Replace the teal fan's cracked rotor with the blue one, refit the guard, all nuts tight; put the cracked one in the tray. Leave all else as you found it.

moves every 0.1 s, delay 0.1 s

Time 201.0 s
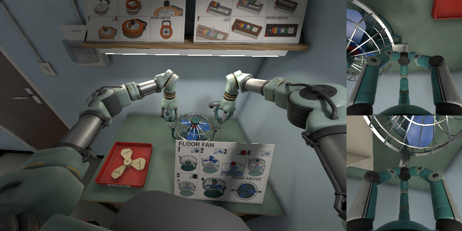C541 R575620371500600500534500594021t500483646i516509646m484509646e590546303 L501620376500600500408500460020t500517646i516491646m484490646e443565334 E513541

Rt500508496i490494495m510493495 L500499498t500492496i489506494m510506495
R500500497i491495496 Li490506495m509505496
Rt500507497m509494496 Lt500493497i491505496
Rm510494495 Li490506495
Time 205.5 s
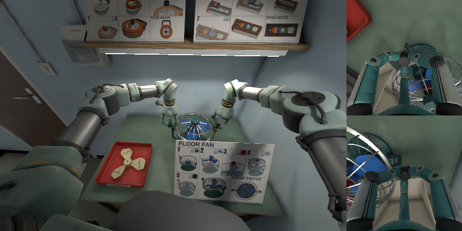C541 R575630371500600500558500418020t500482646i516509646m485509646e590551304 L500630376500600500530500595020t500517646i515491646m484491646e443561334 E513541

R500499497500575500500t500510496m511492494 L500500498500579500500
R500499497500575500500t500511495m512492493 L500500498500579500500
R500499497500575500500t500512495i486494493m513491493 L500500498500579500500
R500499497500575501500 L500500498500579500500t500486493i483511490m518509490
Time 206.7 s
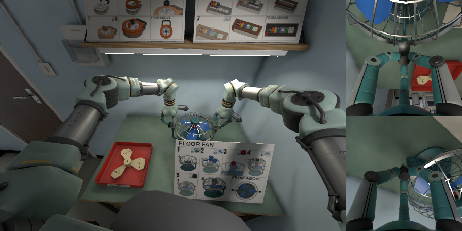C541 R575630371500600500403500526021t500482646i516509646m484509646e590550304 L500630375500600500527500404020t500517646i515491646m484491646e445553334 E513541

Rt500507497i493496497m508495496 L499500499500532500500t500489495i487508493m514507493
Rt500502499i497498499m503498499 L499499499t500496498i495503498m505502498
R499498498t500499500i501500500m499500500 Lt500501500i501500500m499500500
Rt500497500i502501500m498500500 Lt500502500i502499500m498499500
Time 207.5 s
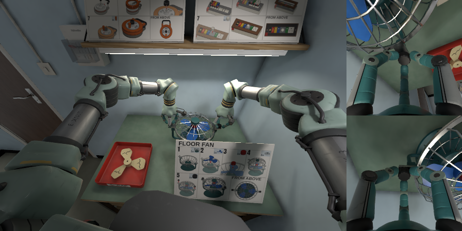C541 R575630371500600500414500550030t500477646i519510645m479511646e589550304 L500630376500600500499500400030t500523646i519489645m480489646e445552334 E513541

Ri507504501 Li507496501
R499498497500497500500i507505501 L501497498500496500500i507497502m499499501
R499494497500478500500i506505502 L501492498500476500500i507497502
R499489497500455500500i506505502 L502487498500454500500i507498502
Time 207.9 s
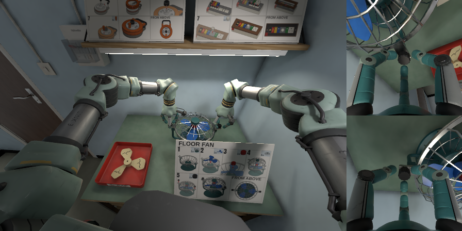C541 R575630371500600500411500545037t500473646i524513646m477513646e590550304 L500630376500600500506500400037t500526646i523486646m477487647e445552334 E513541

R500489498501438500500i504504502 L501488498500436500500i504499501
R501492498501430500500i499499500 L500491498500427500500i498501500
R500496497500427500500i497498499 L500495498500423500500e502510501
R500498497500426500500i496497499 L500498498500422500500i497502500
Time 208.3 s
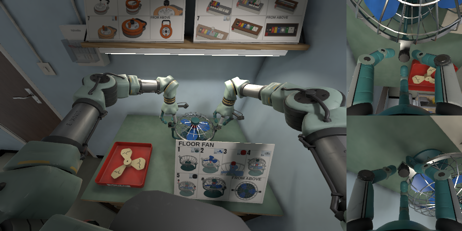C541 R575627371500600500403500477039t500473646i526515647m477513646e590549303 L501627375500600500571500430038t500526646i525485647m477487647e445552334 E513541

R500499498500425500500 L499499498500422500500
R500499498500425500500 L499499498500422500500i499501500
R500499498501425500500 L499499498500422500500
R500498497501425500500 L500498498500422500500
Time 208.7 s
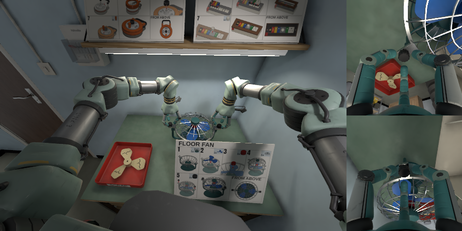C541 R575627371499600500450500413037t500473646i523513646m477513646e590549303 L501627375500600500600500507037t500526646i523487647m477487647e444554334 E513541

R500498497501425500500 L500499498500421500500
R500498497501425499500 L500499498500421500500
R500499497501425499500 L500499498500421500500
R500499498500425500500 L500498499500422500500
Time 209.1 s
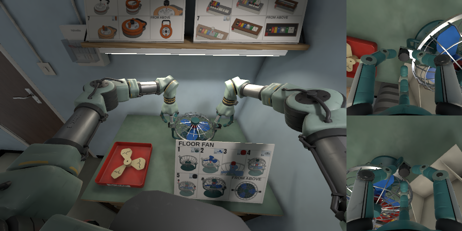C541 R575627371500600500529500404037t500473646i523513646m477513646e591549303 L501627375500600500560500580037t500526646i523487647m477487647e443557334 E513541

R500499498500425500500 L500499498500422500500
R500499498500425500500 L500499499500422500500
R500498497501425500500 L500499498500422500500e505515501
R500498497501425500500 L500498498500422500500
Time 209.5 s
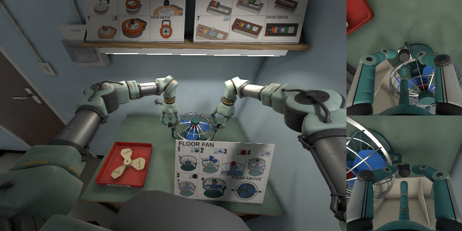C541 R575627371500600500590500456037t500473646i523513646m477513646e591550303 L501627375500600500480500598037t500526646i523487647m477487647e443560334 E513541

R500498497501425500500 L500499498500422500500
R500498498500425500500 L500498498500422500500
R500499498500425499500 L500499498500422500500
R499500498500425499500 L500499499500422500500
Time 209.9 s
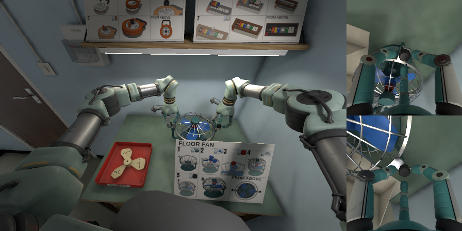C541 R575627371499600500594500535037t500473646i523513646m477513646e591550303 L501627375500600500413500549037t500526646i523487647m477487647e443564334 E513541

R499504498500425500500 L499504498500422500500
R499508497500429500500t500504500i497498500m504498500 L500508499500426500500t500497501i495503500m504502500
R500508497500449500500i496498500 L500508498500446500500t500496501m505503500
Rt500504500i496498500m504498500 L500505498500470500500i494503500
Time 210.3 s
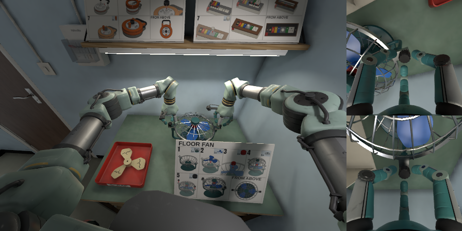C541 R575629371500600500544500590032t500476646i521512646m480512647e591551304 L501629375500600500404500473031t500524647i520488647m480488647e443569334 E513541

R501501498500490500500t500504500i496498500m504498500 L500502498500489500500t500497499i498501499m502501499
R500499498500499500500t500503499i496498498m505497498 L500499499500499500500t500489496i487507494m512507494
R500499497500503500500t500515493i481489489m520489489 L500499499500503500500t500479490i475514484m525514485
R500499497500507500500t500503499i495497498m505497498 L500498498500508500500t500473484i467519474m533519475
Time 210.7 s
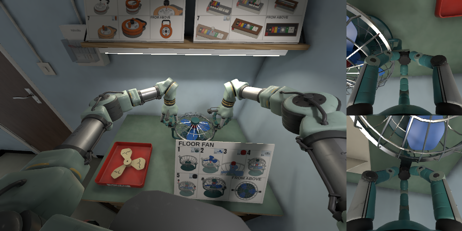C541 R575630371500600500537500593022t500481645i516509645m484509646e590552304 L501630375500600500406500465020t500519646i515491645m484490645e443570333 E513541

R500498497500525500500t500511496i486492493m515491492e494502502 L500498498500526500500t500479488i475515482m526516482
R499498497500546500500t500519490i475486484m525486483 L500498498500548500500t500481490i477514485m524514485
R499498497500562500500t500523487i471484480m529483479 L500497498500564500500t500482491m523513485
R499498497501570500500t500520489i473486482m526483481 L500498498500573500500
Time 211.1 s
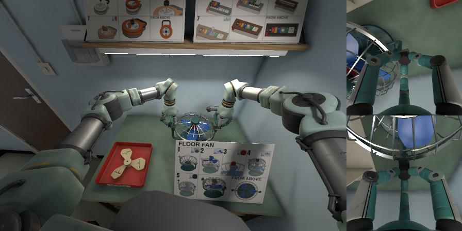C541 R575630371500600500569500572020t500483645i516508645m485510645e590552304 L501630375500600500400500505019t500518645i515492645m484491645e443568333 E513541

R500498497501572500500 L500498499500576500500i477513485
R500498497500574500500t500521488i471485480m528482479 L500498499500577500500t500480489i475514483m525514483
R500498498500574500500t500523486i469484477m530481476 L500498499500577500500t500478488i473515481m527516481e506492501
R500498498500574500500t500524485i468484476 L500498499500577500500
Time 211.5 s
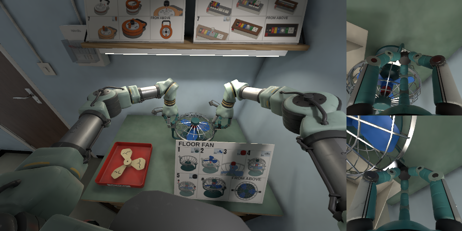C541 R575630371500600500600500501019t500483645i516508645m486509645e591552304 L500630375500600500436500577019t500518645i515492645m485491645e443564334 E513541

R500498498500574500500t500524486i468484477 L500498499500577499500t500479488i474515481m526515482
R500498497500574500500 L501498499500577499500t500479489i474515482
R500498497500574500500m530480476 L501498498500577500500
R500498497500574500500e492500503 L501498498501578500500
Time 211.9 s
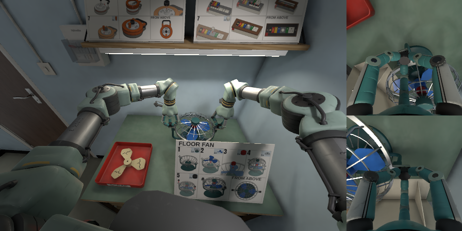C541 R575630371500600500570500429019t500483645i516508645m486509645e590552304 L500630375500600500514500599019t500518645i515491645m485490645e444561334 E513541

R500498497500574500500 L501498498501578500500
R500498497500575500500 L501498498500578500500
R500498497500575500500t500523486i469485477m529481477 L501498498500577500500t500481489i475515482m524516483
R500498497500574500500 L501498498500577500500
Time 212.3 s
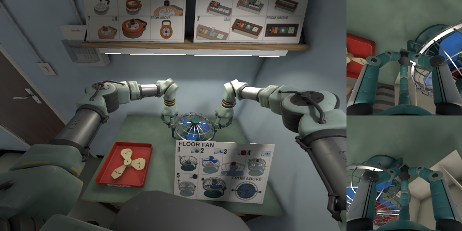C541 R575630371500600500497500400019t500483645i516508645m486509645e590551304 L500630375500600500583500555019t500518645i515491645m485490645e444558334 E513541

R500498497500574500500 L501498498500577500500t500481490i475515483m524515484
R500498497500574500500t500521488i471486480m527482480 L501498498500578500500m525515483
R500498497500574500500t500524486i468484477m530480476 L501498498500578500500t500480489i474516482m526516482
R500498497500574500500i468484476 L501498497500578500500
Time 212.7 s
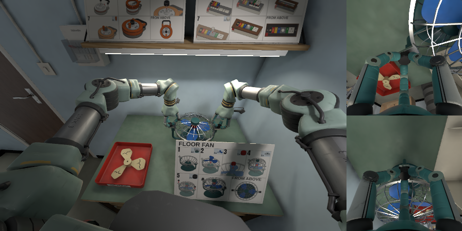C541 R575630371500600500426500433019t500483645i516508645m485509645e590550304 L500630375500600500597500475019t500518645i515491645m485491645e445555334 E513541

R500498497500574500500 L501498497500577500500
R500498497500575500500t500522488i470486480m527482479 L501498497500577500500t500481490i475515483m525515483
R500498497500575500500t500522487i470486479m528481478 L501498498500577500500
R500498497500571500500t500523486i469485477m529481476 L500498497500574500500
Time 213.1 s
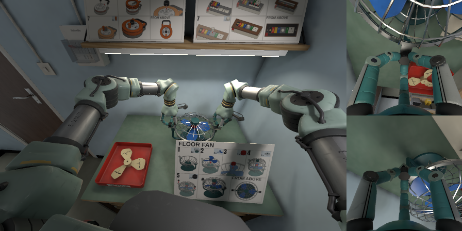C541 R575630371500600500400500507019t500483645i515509645m485509645e589550304 L501630375500600501546500411019t500518645i515491645m484491645e445553334 E513541

R500498497500552500500i469485478m529481477 L500498498500554500500
Rt500518490i476488484m523485484 L500498498500532500500t500485493i481512488m520512488
Rt500506497i491496496m509494496 L500497498t500495498i493504497m507504497
R500497497t500499500i501500500m499500500 Lt500501500i501500500m499500500
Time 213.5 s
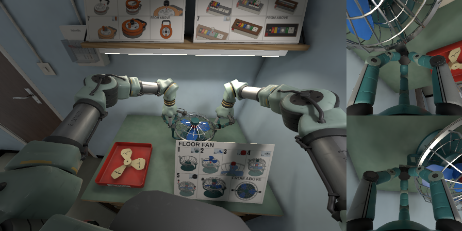C541 R575630371500600500413500550020t500482645i516509645m485509645e589550304 L501630375500600500500500400020t500519646i515491646m484491646e445552334 E513541

Rt500498500i502501500m498501500 Lt500502500i502499500m498499500
Rt500497500i502502500m498501500 L500497498t500503500i502499500m498499500
R500498497t500497500i502502500m498501500 Lt500503500i503498500m497498500
L500498498
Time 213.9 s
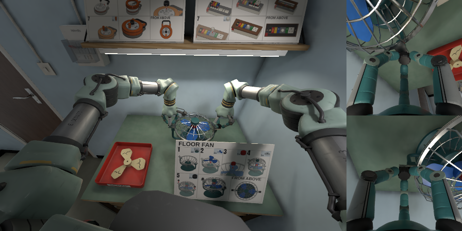C541 R575630371500600500414500550027t500478645i518510645m482510646e589550304 L501630375500600500499500400027t500522646i517490646m481489646e445551334 E513541

Rt500499500 Li504498500
Rt500498500i502501500m497502500 Lt500501500m498499500
R500498498500497500500t500497501i503502501m497502500 L500498498500496500500t500501500i504498500
R500494497500478500500m497502500 L500495498500476500500
R500490497500456500500t500498501 L499491498500453500500
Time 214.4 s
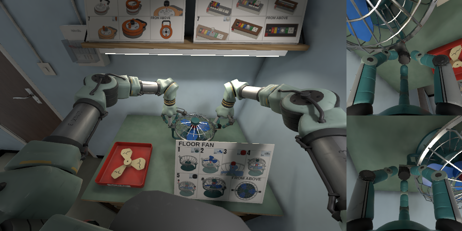C541 R575630371500600500413500549033t500475646i521512646m479512646e589550304 L501630375500600500501500400032t500524646i520488645m479487646e445551334 E513541

R500490497501438500500 L499491499500435500500t500501500e502506501
R500493497501430500500 L499493498500427500500t500502500
R500497497501426500500i501500500 L499497498500423500500m499500500
R500498498500425500500 L499498498500422500500i500500501
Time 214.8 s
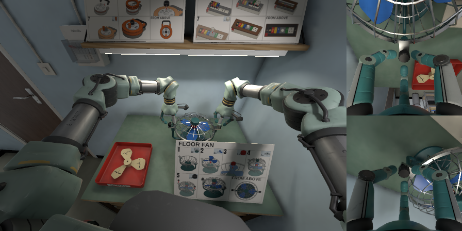C541 R575628371500600500401500487036t500474646i522513646m478513646e590549303 L500628375500600500563500422035t500525646i522487646m478487646e444553334 E513541

R500499498500425500500 L500499499500422500500t500501501
R500499498500425499500 L500499499500422500500
R500499497501425499500 L500498499500422500500
R500498497501425500500m499500500 L500498498500422500500
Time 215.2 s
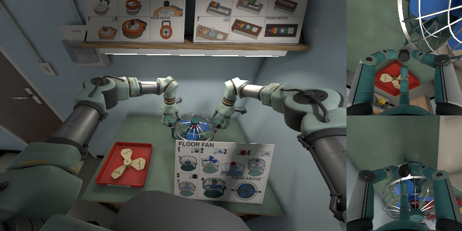C541 R575628371500600500441500419036t500474646i523513646m478513646e590549304 L500628375500600500600500496036t500526647i523487647m477487646e444555334 E513541

R500498497500425500500 L499498498500421500500
R499498498500425500500 L499499498500421500500
R499499498500425500500 L500499498500422500500
R499499498501425500500 L500499498500422500500
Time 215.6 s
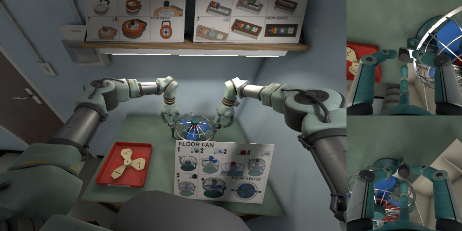C541 R575628371500600500519500402036t500474646i523513646m477513646e590550304 L500628376500600500568500573036t500527647i522487647m477487646e443557334 E513541

R500499498501425500500 L500499498501422500500
R501498497501425500500e497506503 L500499498500422500500e503515500
R501498497500425500500 L500498498500422500500
R500498497500425500500 L500499498500422500500
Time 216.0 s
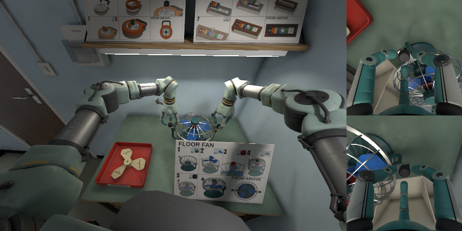C541 R575628371500600500585501447037t500474646i523513646m477513646e591550303 L500628375500600500490500600036t500526647i522487647m477487646e443561334 E513541

R500499498500425500500 L500499498500421500500
R499499498501425500500 L500499499500421500500
R500499497501425500500 L500499499500421500500
R500499497501425500500 L500499498500422500500
